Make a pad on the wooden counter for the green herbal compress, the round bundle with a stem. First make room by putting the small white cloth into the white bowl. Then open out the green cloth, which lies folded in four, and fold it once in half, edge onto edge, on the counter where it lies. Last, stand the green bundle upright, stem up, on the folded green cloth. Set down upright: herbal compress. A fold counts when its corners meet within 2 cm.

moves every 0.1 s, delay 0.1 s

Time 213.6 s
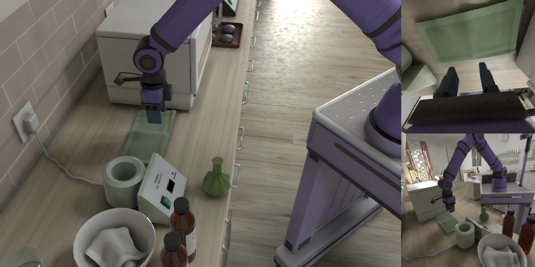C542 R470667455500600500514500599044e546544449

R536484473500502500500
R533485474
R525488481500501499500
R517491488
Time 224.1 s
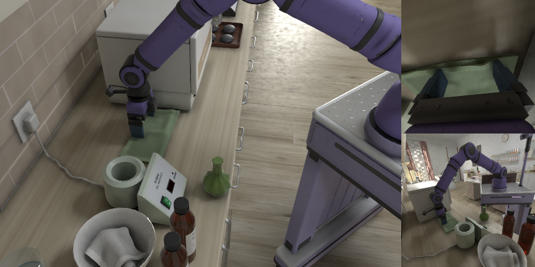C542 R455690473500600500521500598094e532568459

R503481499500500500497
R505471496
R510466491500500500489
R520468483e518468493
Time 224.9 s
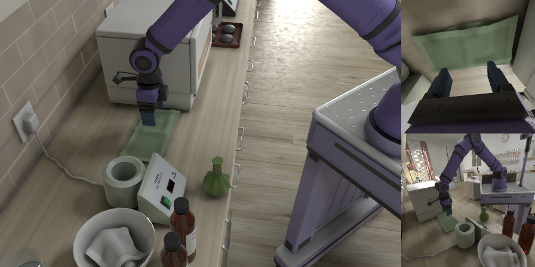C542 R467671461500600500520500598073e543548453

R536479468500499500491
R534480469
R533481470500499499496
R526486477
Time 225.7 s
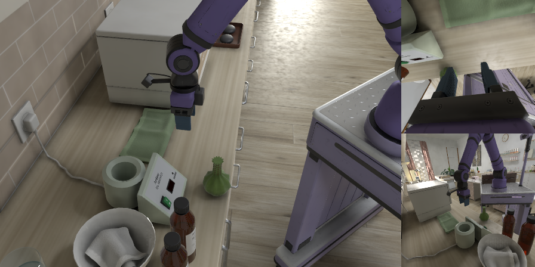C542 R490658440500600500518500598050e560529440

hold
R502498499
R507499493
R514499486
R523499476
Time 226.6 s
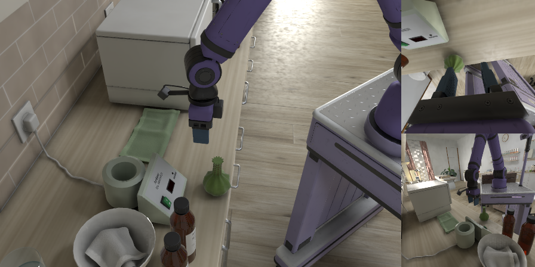C542 R502658425500600500518500598050e566524432

R532499466
R525499474
R518499482
R510499491
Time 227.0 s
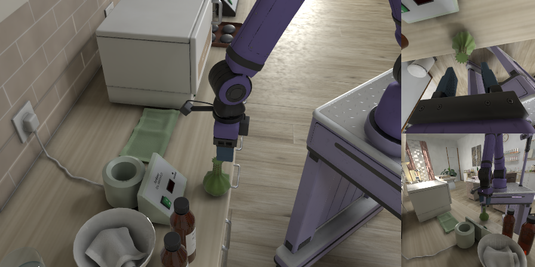C542 R515658410500600500518500598050e572521424

hold
hold
hold
R496503501
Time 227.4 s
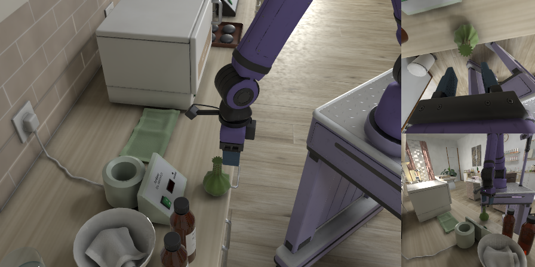C542 R517658408500600500518500598050e573520422

R492508501
R490513501
R489515502
R491517502e482513501
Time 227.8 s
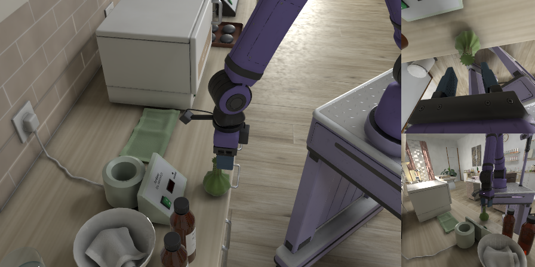C542 R513663408500600500518500598050e569523422

R495517501e483513501
R496515501500500501500
R497512501
R499507501
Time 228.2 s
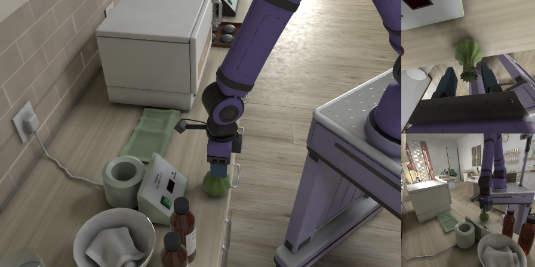C542 R510670409500600500518500598050e562528422

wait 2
R501498500500500500497
R501498500500500500496
R501499500
hold
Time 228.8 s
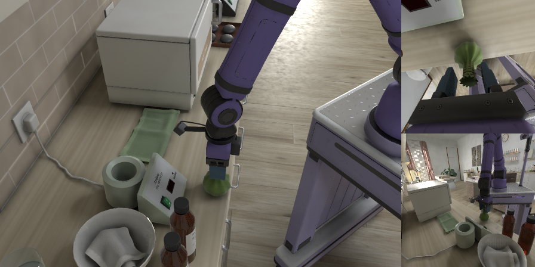C542 R510671409500600500518500598050e560530422

R501499500500500500497
hold
R501499500500500500497
hold
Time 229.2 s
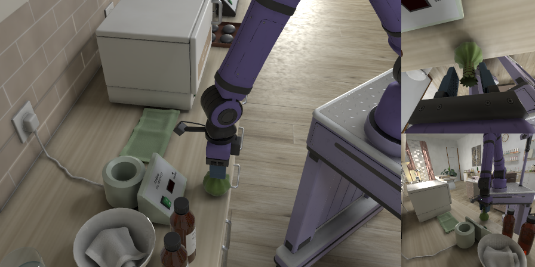C542 R510672409500600500518500598044e560530422

R501499500500500500497
hold
R501498500500500500497
hold
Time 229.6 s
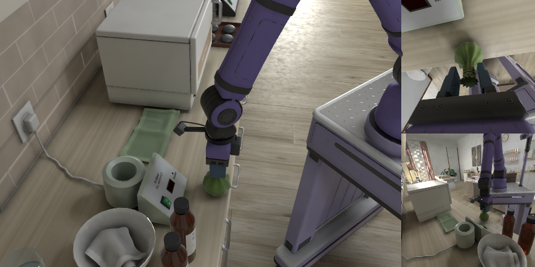C542 R510672409500600500518500598038e560530422

R501499500500500501497
hold
R502499500500500500497
hold
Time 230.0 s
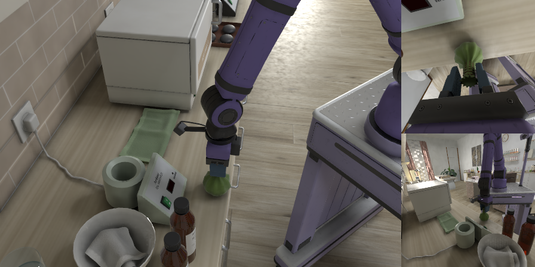C542 R510672409499600500518500598032e560530422

R501499500500500500497
hold
R501499500500500500497
hold
hold
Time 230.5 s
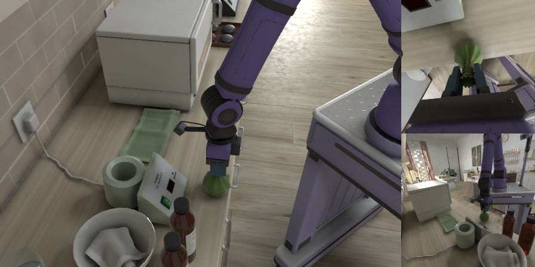C542 R510672409500600500518500598025e560530422

hold
R501490503
R499480507
R495474514
R490474522500500500497
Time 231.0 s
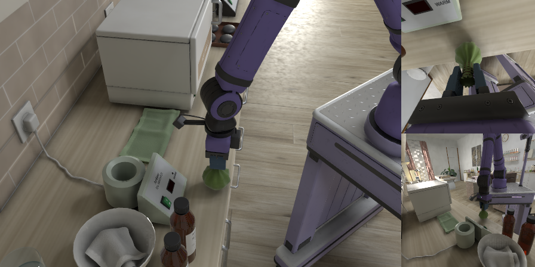C542 R509666411500600500518500598024e563527423

R483480533500500500496
R476487540500500500509
R470492543500500500509
R466494540
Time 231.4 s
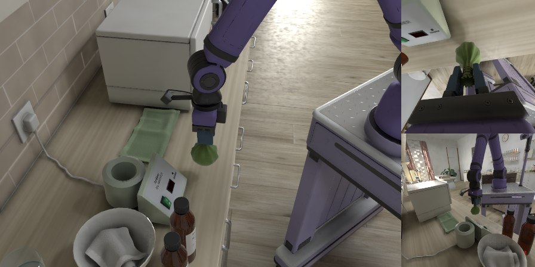C542 R501659426500600500518500598022e565525432

R462496536
R459498531
R456499529
R456500527
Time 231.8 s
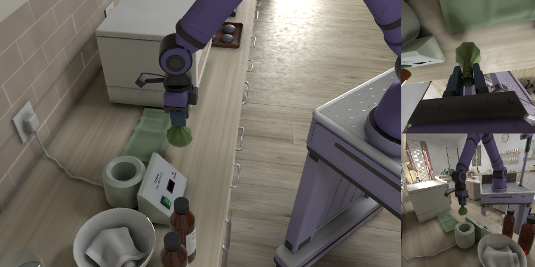C542 R483658442500600500518500598022e558531441

R457500527e477525518
R459500525
R469502519
R479505513
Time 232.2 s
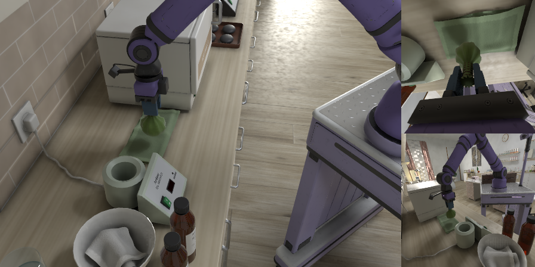C542 R465659454500600500518500598023e548542448

R490512506
R497519502
R500519500
R501513500
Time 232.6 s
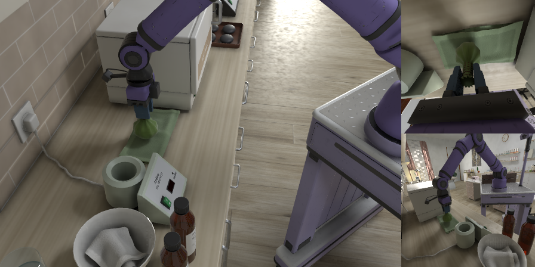C542 R460666457500600500518500598023e542549450

R501505500
hold
hold
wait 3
R501500499
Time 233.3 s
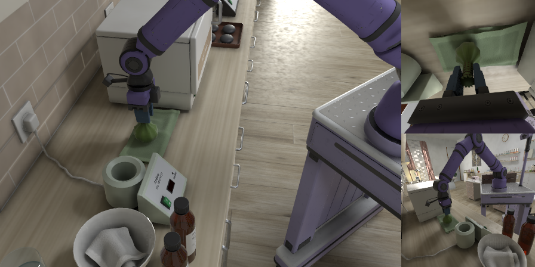C542 R460669457500600500518500598023e541551450

R501501499500500500527
hold
R502499500
hold
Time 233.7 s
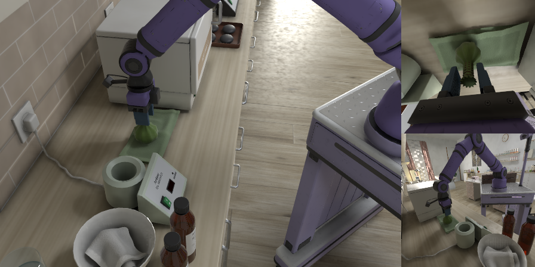C542 R460669457500600500518500598046e540552450

R501497500
R501491500
R502483500
R503473499
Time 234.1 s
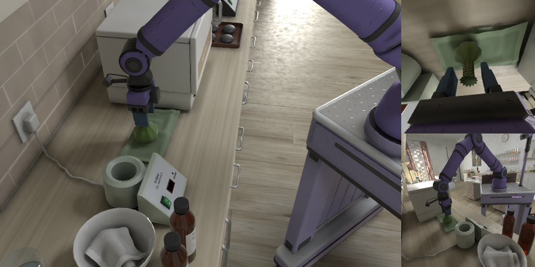C542 R460668457500600500518500598050e541551450

R506468499
R517470497
R528478496
R537483494
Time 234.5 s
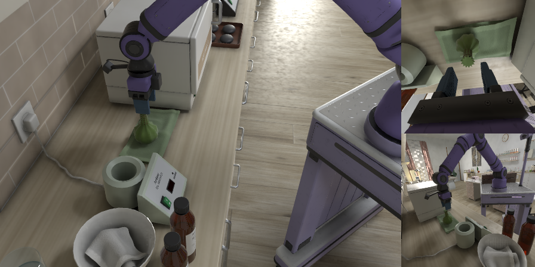C542 R463657456500600500518500598050e547543449

R544485493
R546486493
R546486493
R544487493
